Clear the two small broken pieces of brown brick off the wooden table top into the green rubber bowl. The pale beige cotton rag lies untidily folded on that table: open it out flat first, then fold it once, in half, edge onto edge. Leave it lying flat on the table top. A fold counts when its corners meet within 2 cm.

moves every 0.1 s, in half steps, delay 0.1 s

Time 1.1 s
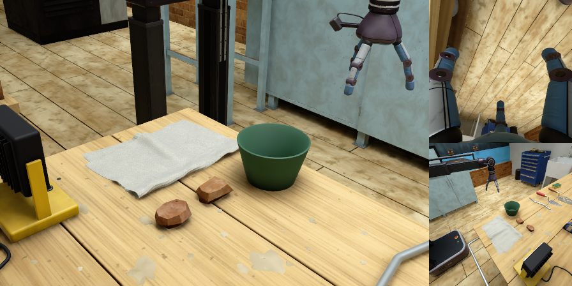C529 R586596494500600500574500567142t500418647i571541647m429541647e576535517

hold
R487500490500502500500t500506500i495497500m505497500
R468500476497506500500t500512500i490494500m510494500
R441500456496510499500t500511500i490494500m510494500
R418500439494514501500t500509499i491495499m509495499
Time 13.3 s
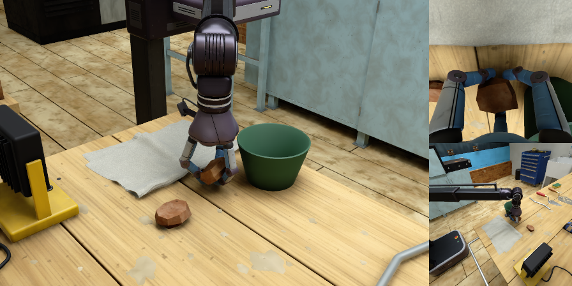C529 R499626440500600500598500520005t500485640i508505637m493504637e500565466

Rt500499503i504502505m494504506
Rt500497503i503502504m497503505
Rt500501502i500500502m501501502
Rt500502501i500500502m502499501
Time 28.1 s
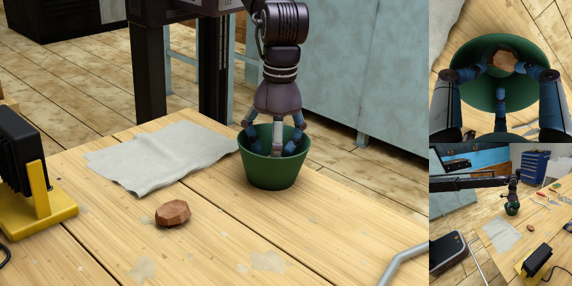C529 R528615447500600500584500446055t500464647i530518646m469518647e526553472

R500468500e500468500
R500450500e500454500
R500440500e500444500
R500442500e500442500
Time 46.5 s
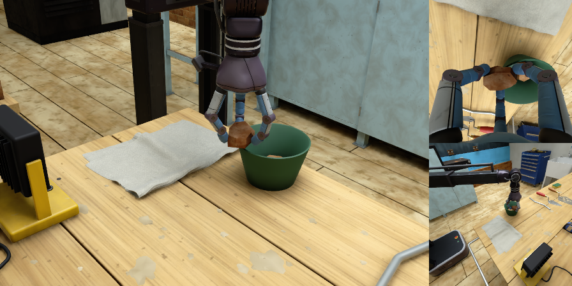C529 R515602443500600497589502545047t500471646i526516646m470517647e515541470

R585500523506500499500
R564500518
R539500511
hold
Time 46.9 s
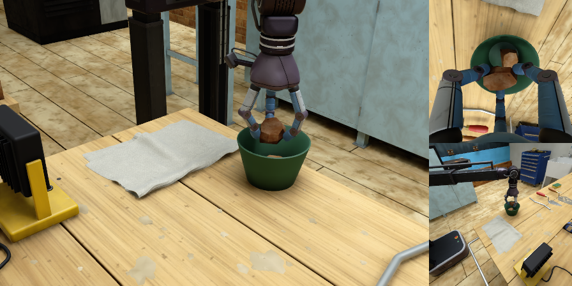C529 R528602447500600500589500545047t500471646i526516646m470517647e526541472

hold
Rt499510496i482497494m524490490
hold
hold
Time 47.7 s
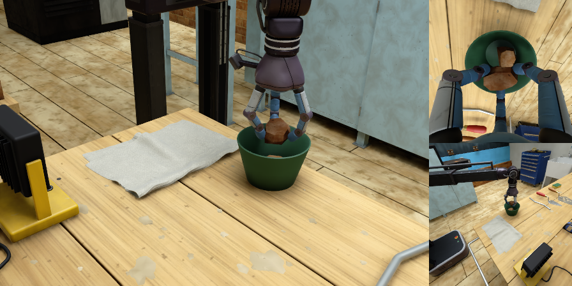C529 R528605447500600500589500545047t500471646i527517646m470518647e526543472

R500560500e500556497
R500556500e500558497
R500542500e500544497
hold
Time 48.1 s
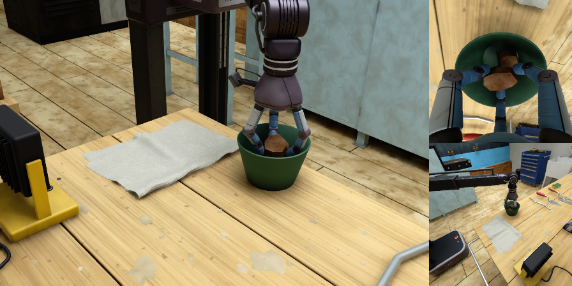C529 R528614447500600500589500545047t500471646i527517646m470518647e526552472

hold
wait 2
R500500500t499505499i489497497m515493495
Rt500501500i498500500m503499500
Rt500499500i501500500m499500500
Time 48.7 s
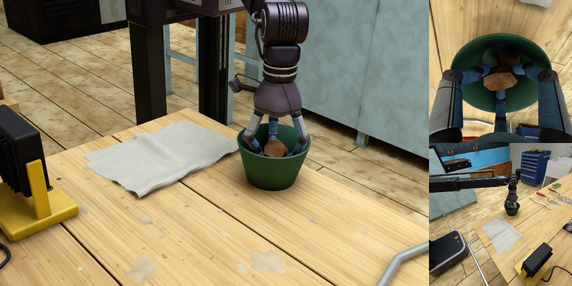C529 R528615447500600500589500545048t500471646i527516646m470518647e526553472

Rt500499500i501501500m499501500
Rt500498500i501501500m499501500
Rt500495500i503502500m498501500
Rt500495500m499500499
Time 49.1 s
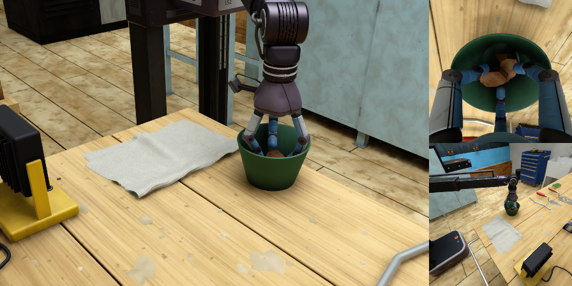C529 R528615447500600500589500545052t500469646i529517646m469519647e526553472

Rt500496500
hold
Ri501500500
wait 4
R500498500
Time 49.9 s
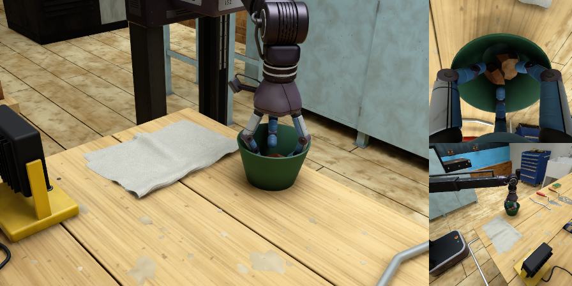C529 R528615447500600500589500545057t500464646i532518646m468519646e526553472

R500486500e501486498
R500468500e501468498
R500450500e501454498
R500440500t500499500e501444498
R500444500e501444498
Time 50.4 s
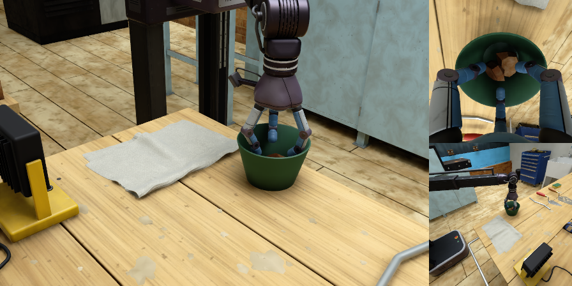C529 R528609447500600500589500545057t500464646i532518646m468519646e526547472

R500456500e500456500
hold
hold
hold
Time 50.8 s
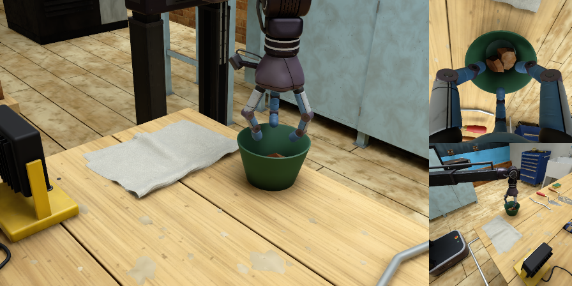C529 R528603447500600500589500545058t500463646i532518646m468519646e526541472

hold
R486500505500508500500t500495500i505502500m496502500
R473500510500518500500t500490500i509505500m491505500
R455500517500530500500t500485500i513508500m487507500
R444500521500538500500t500483500i515509500m485509500
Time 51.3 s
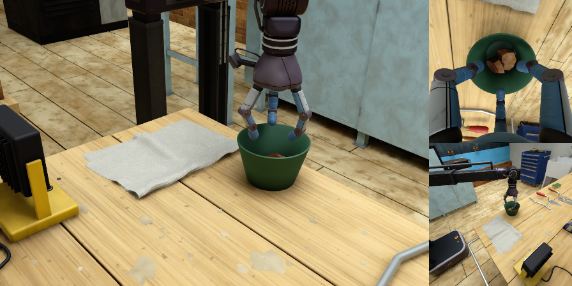C529 R526603448500600500592500540071t500456646i538522646m462522646e523541473

R439500525500542500500t500483500i516509500m484509500
R437500525500544500500t500485500i516509500m484509500
R437500525500544500500t500489500i512507500m488507500
R437500525500544500500t500493500
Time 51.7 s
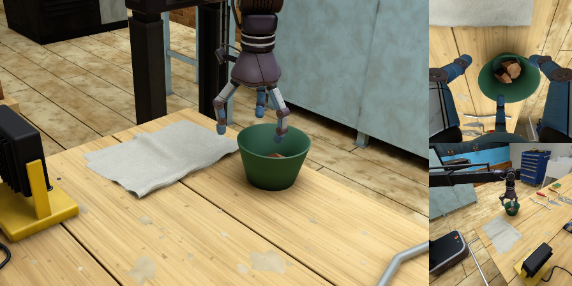C529 R514603452500600500599500513119t500433646i559534647m441534647e513541478

R437500525500544500500
R434500526500544500500
R435500524500544500500
R435500524500544500500
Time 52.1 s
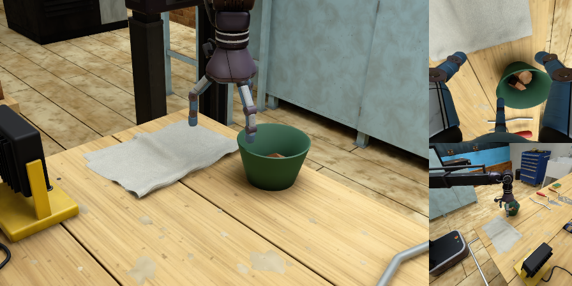C529 R504603456500600500600500491125t500430646i561535647m439535647e504541482

R435500524502544501500
R437500525502544501500
R437500525500544500500
R437500525500544500500
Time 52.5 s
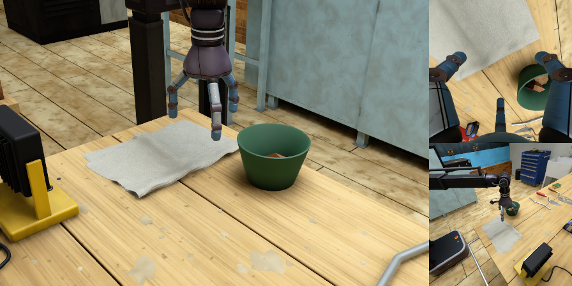C529 R494603460500600500594500465125t500430646i561535647m439535647e494541486

R437500525500544500500
R434500526500546500500
R435500524500544500500
R437500525500544500500
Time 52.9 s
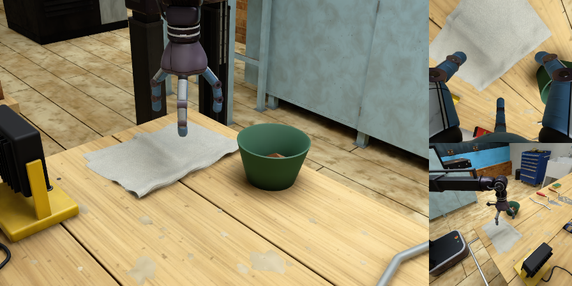C529 R483603464500600500582500442125t500430646i561535647m439535647e484541490

R447500521500536500500
R461500516500528500500
R476500509
hold
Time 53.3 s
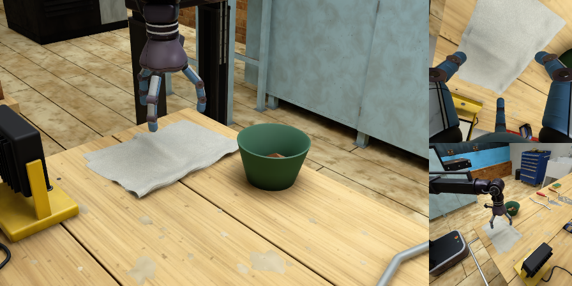C529 R474603468500600500568500427125t500430646i561535647m439535647e477541493

hold
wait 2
R500508500e501510498
R501526498e501526498
R501546498e501542498
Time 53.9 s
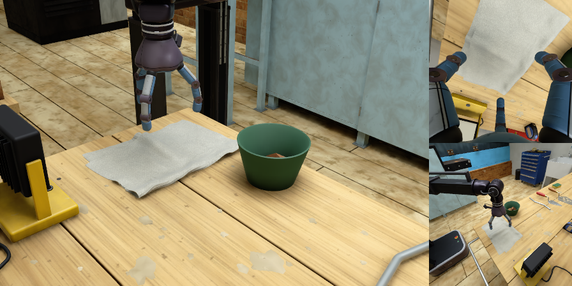C529 R473603468500600500567500426125t500430646i561535647m439535647e477542493

R500562500e501554498
R500570500e500558500
R500570500e500558500
R500568500e500558500
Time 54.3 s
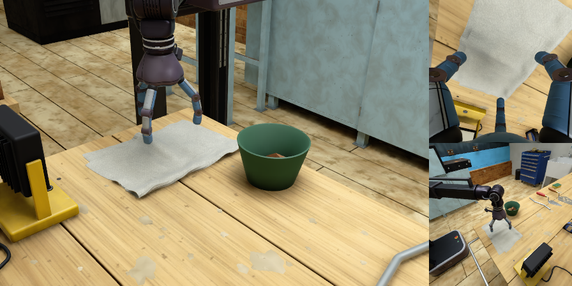C529 R473612468500600500567500426125t500430646i561535647m439535647e477552493

R500558500e500558500
R500540500e500540500
hold
hold
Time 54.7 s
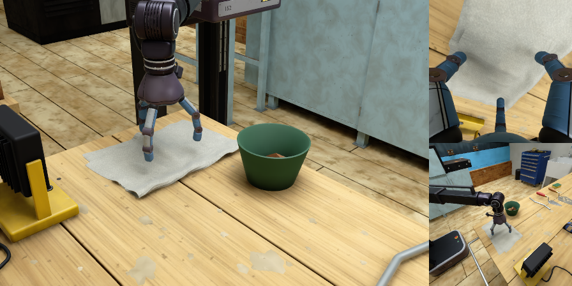C529 R473621468500600500567500426125t500430646i561535647m439535647e477560493

hold
Rt500501500i499499500m501499500
hold
Ri499499500m501499500
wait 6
R502504501
R502514501e502514501
R500526500e501526498
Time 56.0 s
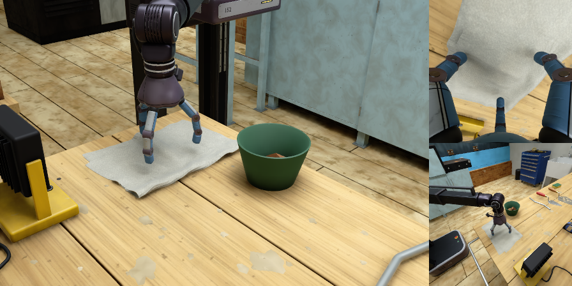C529 R473621468500600500567500426123t500431646i560534647m440535647e477560493

R500528500e501528498
hold
R500508500
hold
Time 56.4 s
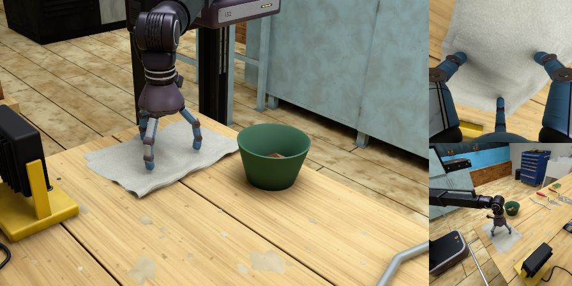C529 R473625468500600500567500426123t500431646i560534647m440535647e477564493

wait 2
R500502500
R500504500
R500506500
R500508500
R500510500
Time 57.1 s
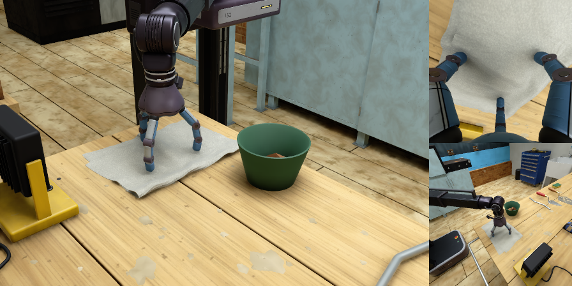C529 R473626468500600500567500426123t500431646i560534647m440535647e477565493

R500510500
R500510500
R501500498e500498500
hold
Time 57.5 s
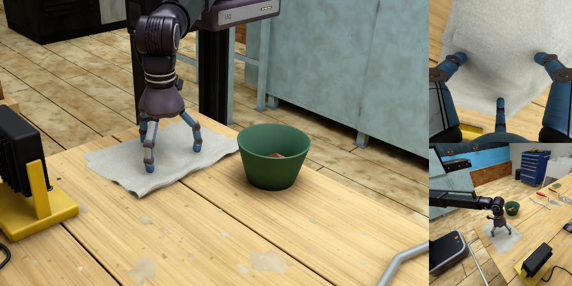C529 R473627468500600500567500426123t500431646i560536646m439535646e477566492

hold
hold
hold
R500500500500490500500
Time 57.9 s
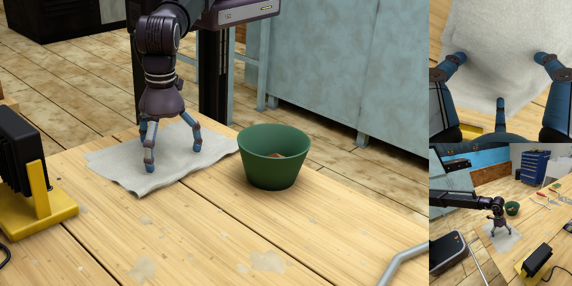C529 R473627468500600500567500426123t500430646i560535646m439535646e477565493

R500500500500480500500
R500500500500468500500
R498500499500460500500
R500500497500456500500
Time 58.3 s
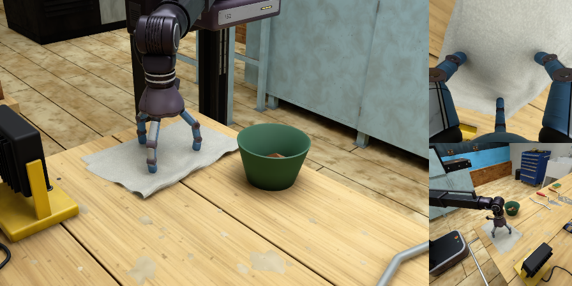C529 R473627468500600500577500436124t500430646i560535646m439534646e477565493

R501500498500454500500
R501500498500452500500
R500500500500452500500
R500500500500452500500
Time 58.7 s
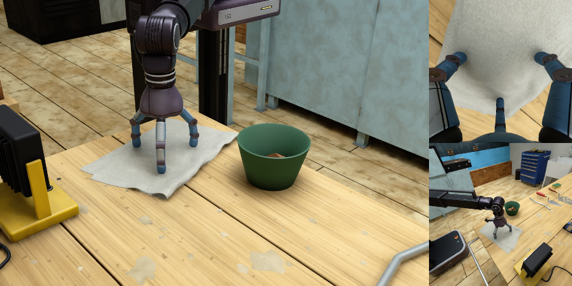C529 R473627468500600500592500462124t500430646i560535646m439534646e477565493

R500500500500452500500
R500500500500452500500
R500500500500452500500
R501500498500452500500
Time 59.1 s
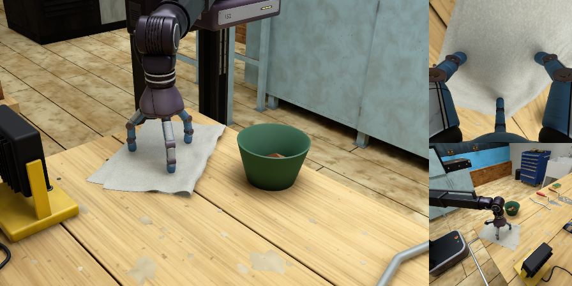C529 R473627468500600500599500485124t500430646i560535646m439534646e477565493

R501500498500452500500
R501500498500452500500
R500500500500452500500
R502500501500452500500
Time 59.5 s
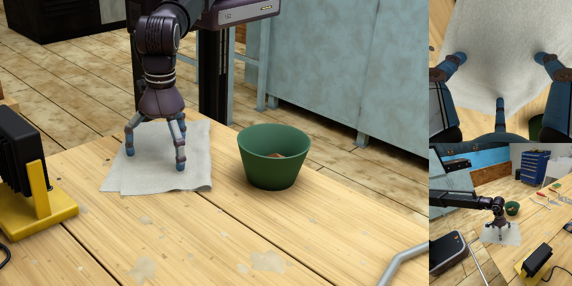C529 R473627468500600500599500511124t500430646i560535646m439534646e477565492

R503500502500452500500
R508500506500452500500
R514500511500452500500
R521500518500450500500
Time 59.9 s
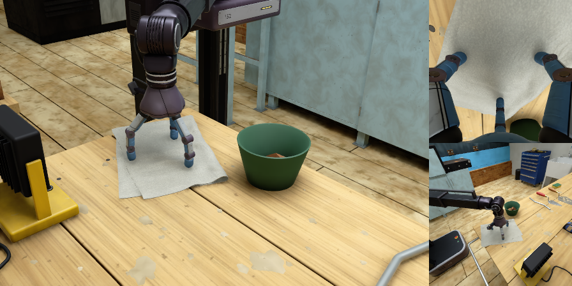C529 R474627469500600500593500537124t500430646i560535646m439534646e478565493

R528500523500450500500
R535500531500452500500
R541500535500454500500
R549500544500462500500
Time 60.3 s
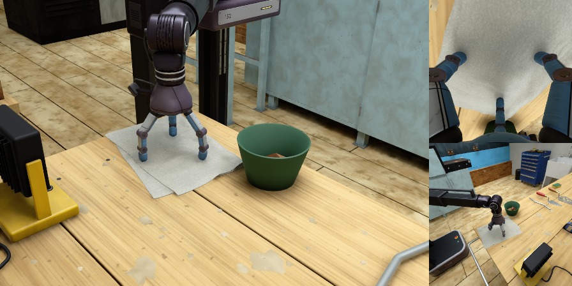C529 R480627473500600500579500561124t500430646i560534646m439534646e483565498

R559500551500472500500
R564500558
R566500559
R566500559
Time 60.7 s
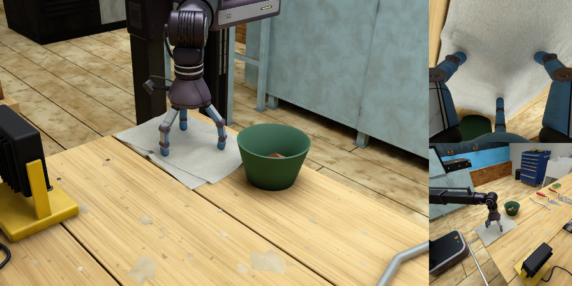C529 R489627482500600500571500570124t500430646i561534646m439534646e492565507

R564500558
R556500549
R543500539
R528500523
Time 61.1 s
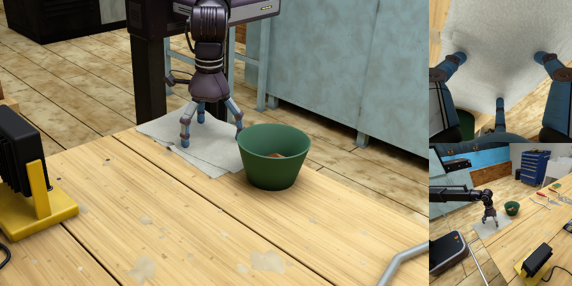C529 R499627490500600500571500570124t500430646i561534646m439534646e500565515

hold
hold
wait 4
R500498500
R500490500e500488503
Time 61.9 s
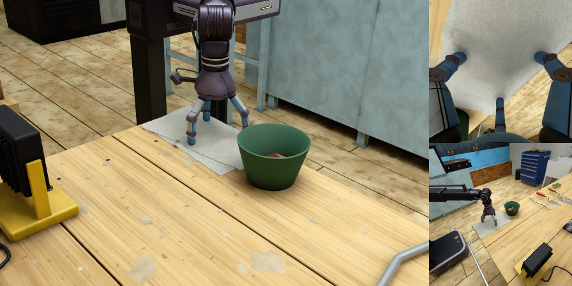C529 R500626492500600500571500570123t500430646i561534646m439534646e501565516

R500476500e500474503
R500464500e500464503
R500464500e502464501
R500502500e500496500
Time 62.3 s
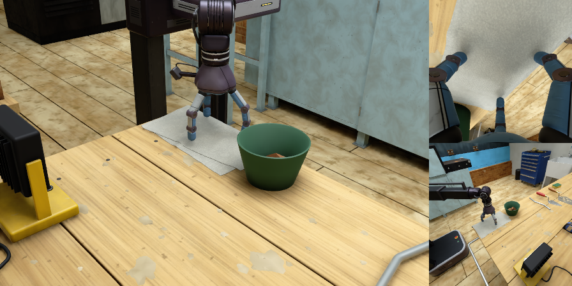C529 R500621492500600500571500570123t500430646i560534647m440534647e501560517

R500516500e500516500
hold
hold
hold
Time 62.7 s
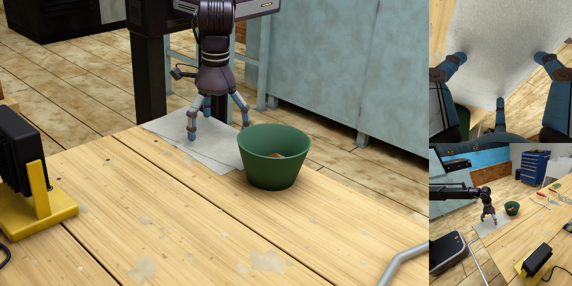C529 R500624492500600500571500570123t500430646i560534647m440534647e501562517

hold
R500496500
R500488500e500488500
R500484500e500486500
hold
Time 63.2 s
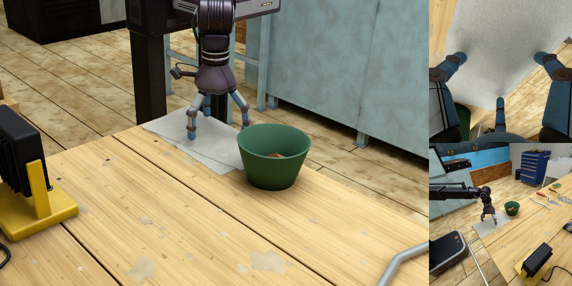C529 R500622492500600500571500570123t500430646i560534647m440534647e501561517

hold
hold
R500500500500502500500i499500500m501500500
R499500494500510500500t500506500i494497500m506497500
R497500488500518500500t500511500i490494500m510494500
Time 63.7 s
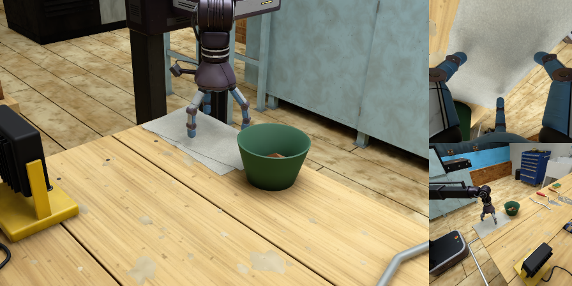C529 R500622492500600500572500569119t500432646i558534647m442534647e501560516

R496500479500530500500i495497500m505497500
R495500476501538498500t500502501i495497501m505497501
R495500474501544498500t500495500i498499500m502499500
R493500472501546498500t500499500i497499500m503499500
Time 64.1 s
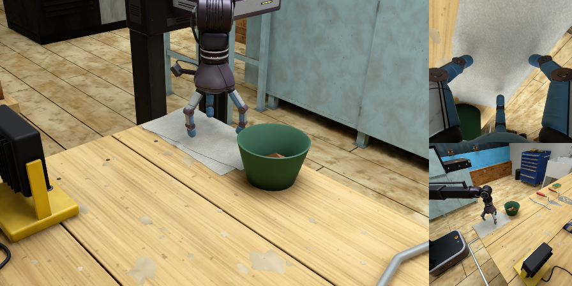C529 R500622488501600500583499556104t500439647i552529647m448530647e500560513

R494500471503546500500t500503500
R494500471503546500500t500502500m501499500
R494500471502546501500t500508500i490494500m510494500
R493500472500548500500t500502500i500499500m500499500
